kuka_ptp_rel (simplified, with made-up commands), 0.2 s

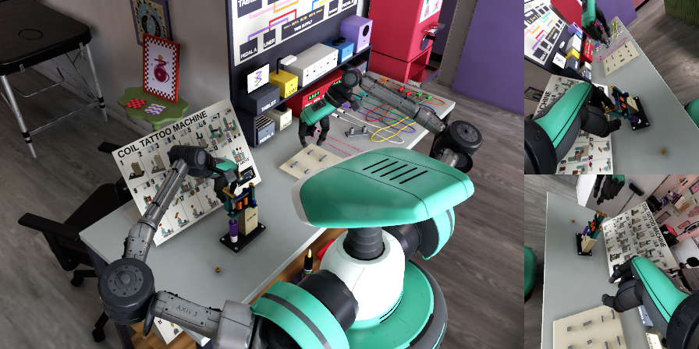R joints -15 91 39 104 118 -78 -38, 423 -366 1121, 0 0 -100, 59 81 0, 15, tips 15 26 125, 15 68 125, 6 43 74, -10 40 66, -21 39 59. L joints 106 33 -86 97 112 -61 -16, 452 -43 1117, 0 -4 -100, -16 99 -4, 11, tips 15 -28 125, 15 -65 126, 6 -43 74, -10 -40 66, -21 -39 59. Torso joints 278. Base. Camera -223 566 1950, 51 -56 -65, -74 -67 0

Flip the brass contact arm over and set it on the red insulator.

L: PTP_REL {A1 -2.05, A2 -4.85, A3 2.14, A4 -6.69, A5 3.30, A6 -3.54, A7 -9.20}
L: GRIP(11.2)
